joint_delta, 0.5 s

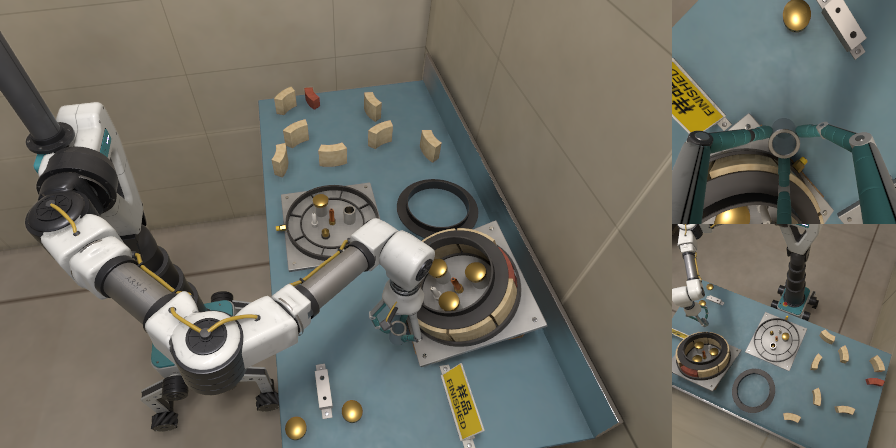R joints 91 53 -96 89 89 -83 -74, 632 -368 125, 1 0 -100, -34 94 -1, 33, tips 0 -23 199, 20 11 200, -20 12 199. Torso joints 380. Base. Camera 448 -792 1086, 8 62 -78, 98 -18 -4

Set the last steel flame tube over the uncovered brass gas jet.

R508438495656492497790485t500512497i483489494m515491495 T497 B500500500
